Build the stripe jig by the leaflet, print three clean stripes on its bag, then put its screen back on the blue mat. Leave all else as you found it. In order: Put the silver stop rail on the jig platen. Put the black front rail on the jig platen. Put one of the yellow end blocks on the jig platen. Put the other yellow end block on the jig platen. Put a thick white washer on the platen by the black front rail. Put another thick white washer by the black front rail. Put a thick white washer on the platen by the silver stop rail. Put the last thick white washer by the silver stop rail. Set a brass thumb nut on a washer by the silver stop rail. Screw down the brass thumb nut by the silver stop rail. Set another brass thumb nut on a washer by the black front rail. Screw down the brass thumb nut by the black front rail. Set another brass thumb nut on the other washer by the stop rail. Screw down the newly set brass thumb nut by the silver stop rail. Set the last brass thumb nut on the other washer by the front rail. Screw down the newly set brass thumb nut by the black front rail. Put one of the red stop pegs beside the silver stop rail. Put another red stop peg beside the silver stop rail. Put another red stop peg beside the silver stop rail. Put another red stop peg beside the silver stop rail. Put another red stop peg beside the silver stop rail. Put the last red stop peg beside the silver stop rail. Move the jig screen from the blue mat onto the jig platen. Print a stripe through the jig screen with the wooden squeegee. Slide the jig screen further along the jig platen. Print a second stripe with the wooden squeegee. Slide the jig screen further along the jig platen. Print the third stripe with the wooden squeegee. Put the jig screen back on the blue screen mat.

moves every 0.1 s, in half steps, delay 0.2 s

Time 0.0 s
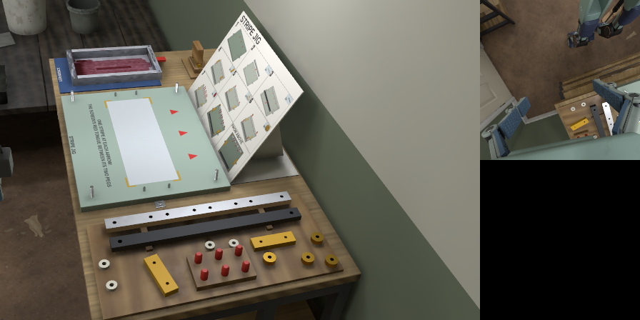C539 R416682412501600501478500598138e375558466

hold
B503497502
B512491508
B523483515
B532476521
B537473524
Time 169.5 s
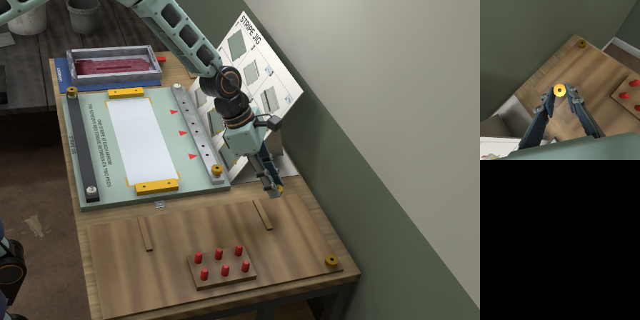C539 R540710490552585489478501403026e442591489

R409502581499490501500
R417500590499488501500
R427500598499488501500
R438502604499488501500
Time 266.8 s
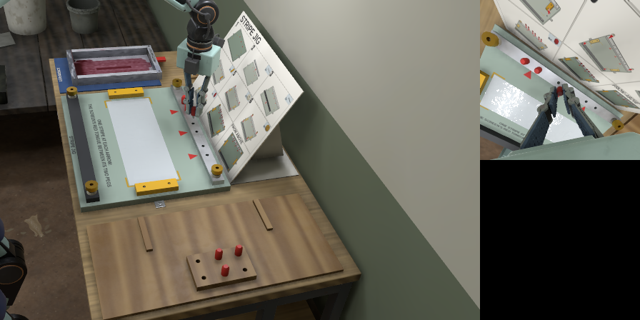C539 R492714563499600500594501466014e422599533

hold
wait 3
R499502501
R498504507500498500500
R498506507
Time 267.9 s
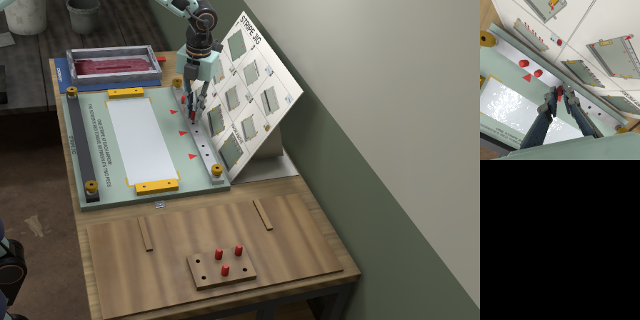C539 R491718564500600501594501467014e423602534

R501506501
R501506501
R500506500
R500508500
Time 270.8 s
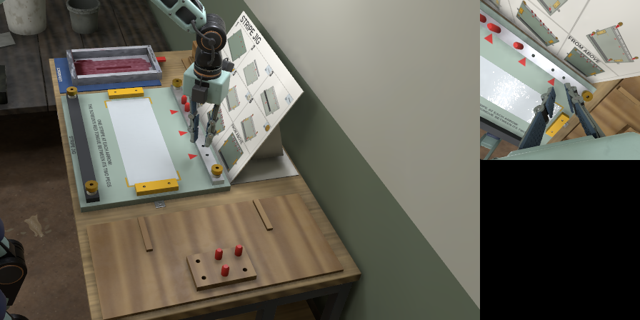C539 R499711526500600501594500467025e428590518

R524500379
R525500381
R524500379
R524498379
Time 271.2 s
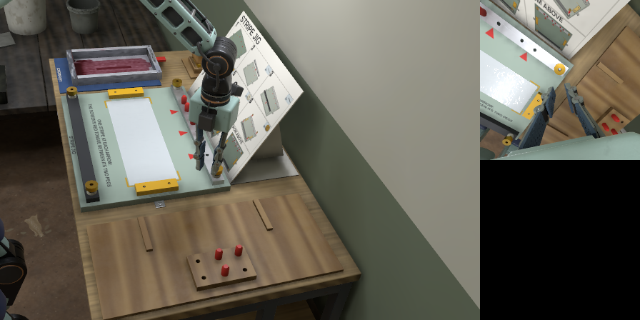C539 R505710500499600501594501466025e434589506

R524500379
R525500381
R524500377
R524498379499502499500
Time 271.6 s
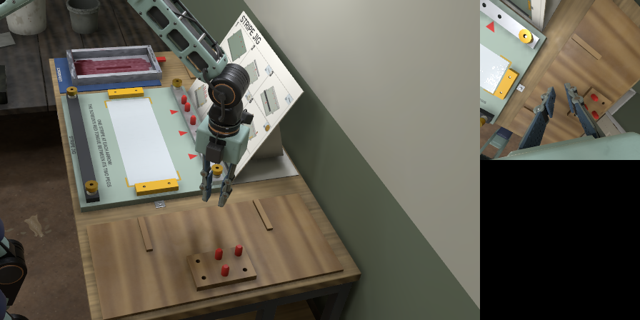C539 R510710474500600501594501466025e440590493

R522500389
R521500403
R514506420
R512518444
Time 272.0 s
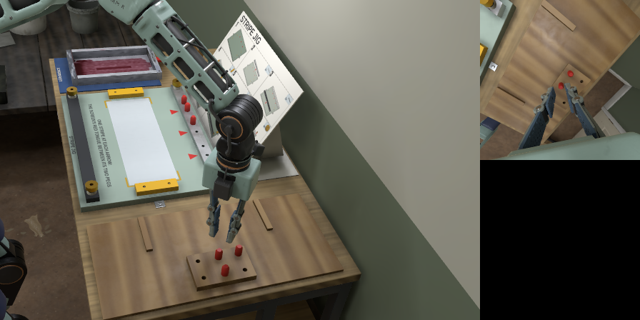C539 R515710448500600501594500465025e445595479

R507526469
R505526488
R500518497
hold
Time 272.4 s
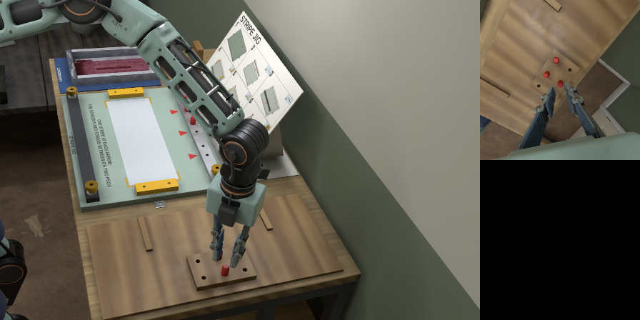C539 R518714438500600501594500465025e448601470

hold
hold
hold
hold
R501508504
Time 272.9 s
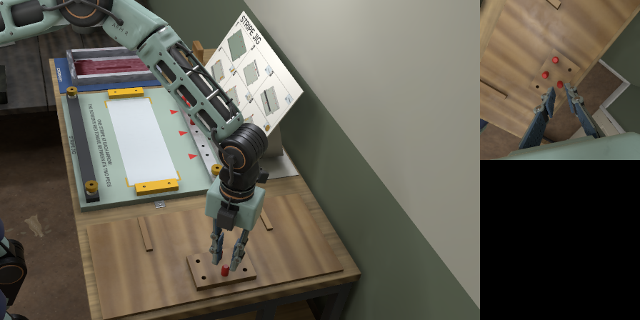C539 R517716438500600500594500465025e449602470

R503514506501500501500
R501520504
R501522501
R500524500
R500524500
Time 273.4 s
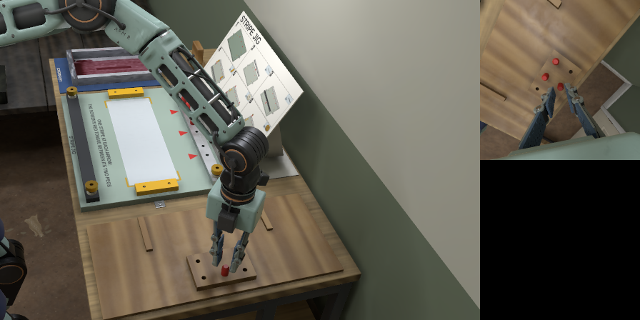C539 R518718438499600501594501465025e450604470

R500518500
R500510500
R500506500
R500504500
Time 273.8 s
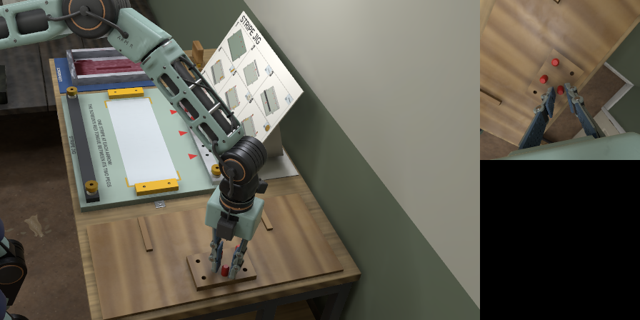C539 R518723438499600501594501465025e451607470

hold
R500500500500500500474
hold
hold
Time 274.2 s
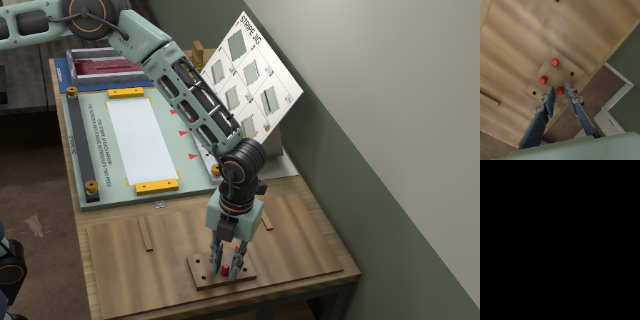C539 R518724438500600501594501465025e451607470

hold
hold
hold
hold
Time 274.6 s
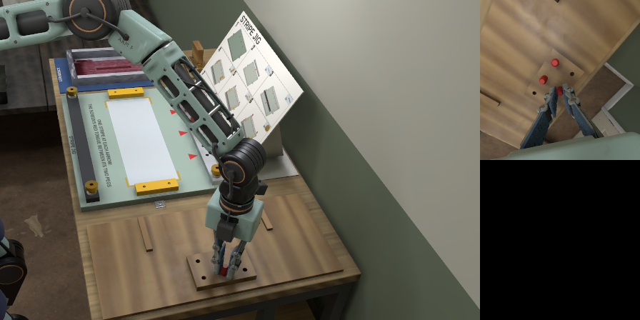C539 R518724438500600501594501465015e451607470

hold
R500486500
R500470500
R500446506
R498432515
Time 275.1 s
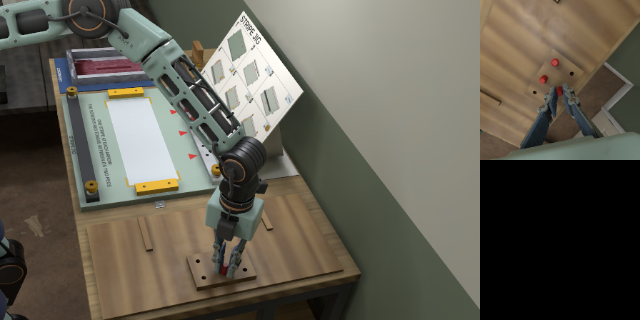C539 R518722438500600501594501465014e451607470

R492438536500500500500
R487458560
R482478588
R480492612
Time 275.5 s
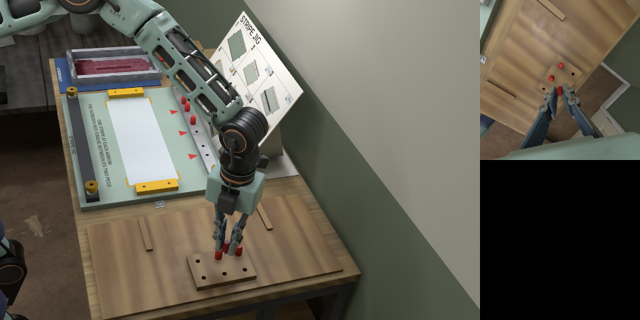C539 R517709444500600501594500465014e447598473

R478498622
R478500625
R476500623
R475500625
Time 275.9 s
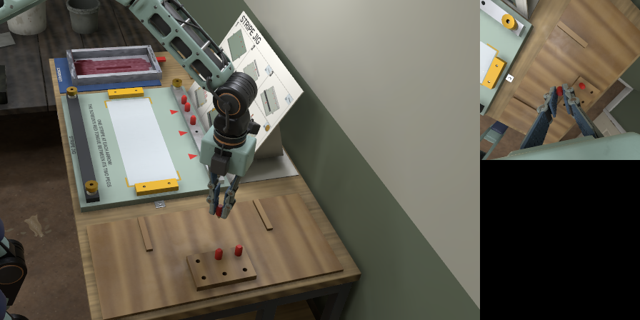C539 R512707468500600501594500465014e442591486

R476498626
R476498626
R476500623
R476500626
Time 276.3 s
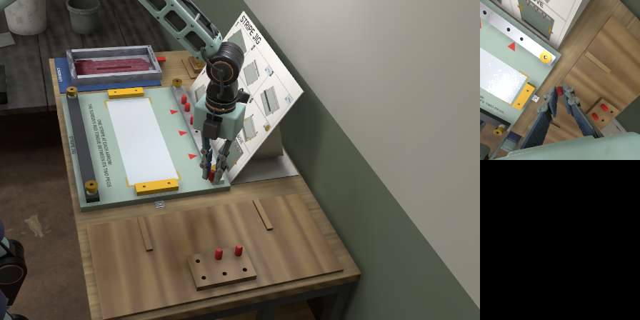C539 R506707496500600501594500465014e436588501

R476500626
R478500625
R478500622
R478500622
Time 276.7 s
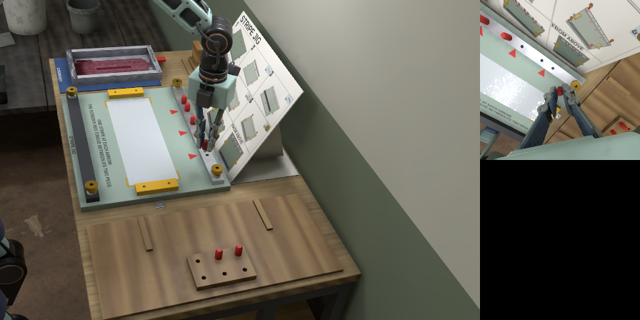C539 R501707523499600501594501465014e430588514

R480506607500500500500
R484514584
R488528556501500501500
R494540535
